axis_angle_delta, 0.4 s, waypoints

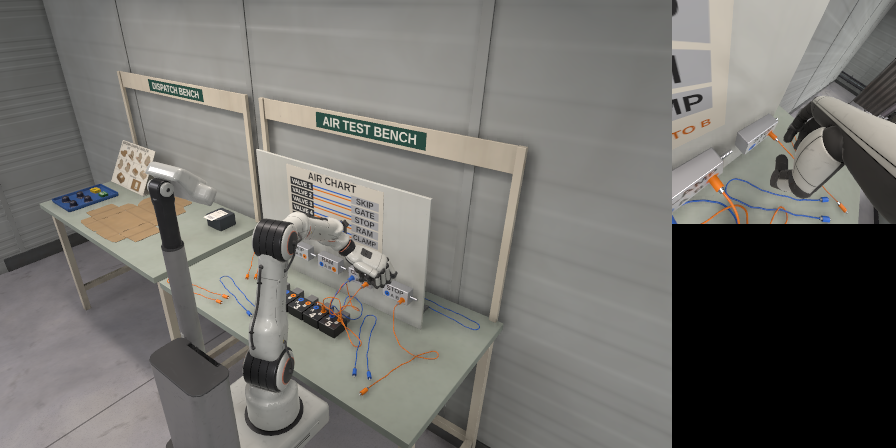R 636 42 1071, 23 -1 -97, 36 -93 9, 14, tips 24 42 154, 24 92 156, 9 61 105, -14 57 94, -31 56 84. Base. Camera -537 -763 2063, 67 57 -46, 64 -77 -2

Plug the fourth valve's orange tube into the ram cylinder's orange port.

position: -2.5 8.4 -0.7; rotation: -0.19 0.19 0.96 26.7; gripper: 1.5; thumb: 0.0 0.0 0.0; index: 0.0 0.0 0.0; middle: 0.0 0.1 0.0; ring: 0.0 0.0 0.0; little: 0.1 0.0 0.0
base: 0.0 0.0 0.0
